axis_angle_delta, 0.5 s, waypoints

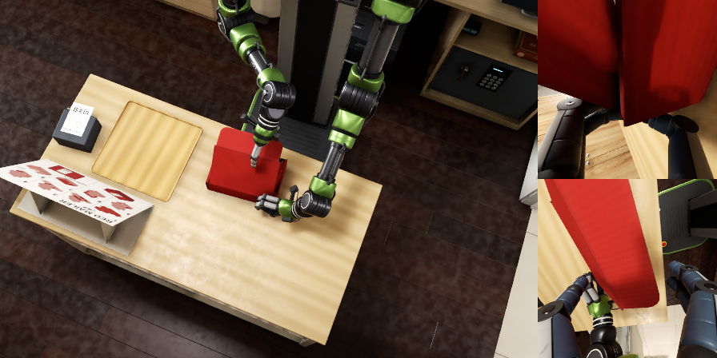R 407 -18 975, 4 0 -100, -98 20 -4, 110, tips 0 -64 145, 12 63 147, -12 63 147. L 551 8 822, 7 -93 -37, 8 38 -92, 0, tips 0 4 128, 12 -5 130, -12 -6 130. Base. Camera 1019 182 2548, -31 -9 -95, -32 95 1

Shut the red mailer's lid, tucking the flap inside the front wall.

right position: -0.5 0.0 1.9; rotation: -0.06 0.98 0.17 0.5; gripper: 10.9; thumb: 0.0 0.0 0.0; index: 0.0 0.0 0.0; middle: 0.0 0.0 0.0
left position: 0.0 0.0 0.0; thumb: 0.0 0.0 0.0; index: 0.0 0.1 0.0; middle: 0.0 0.1 0.0
base: 0.0 0.0 0.0
